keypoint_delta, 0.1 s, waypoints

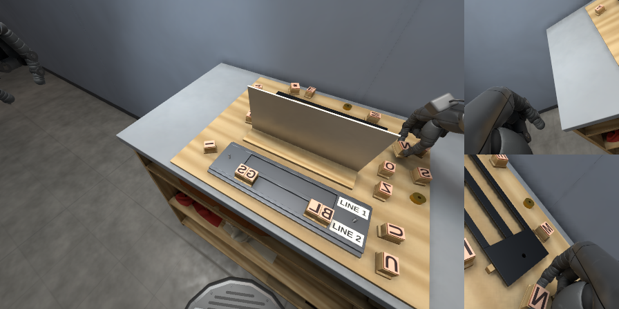R 419 350 310, 0 100 0, 20 0 98, 13, tips 15 27 124, 15 67 125, 6 43 65, -9 41 57, -21 40 52. L -356 165 288, 0 100 0, -29 0 -96, 25, tips 15 -19 124, 15 -75 125, 6 -43 74, -10 -40 66, -21 -39 59. Base. Head 7 42. Camera 1271, -1 77 63, 100 2 0

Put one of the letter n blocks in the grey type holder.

R473452470503501514498501488t501511497i501489497m500501498r499501499l500500500 L500500500499500495502500504t500500500i500500500m500500500r500501499l499500499 B500500500 E499500
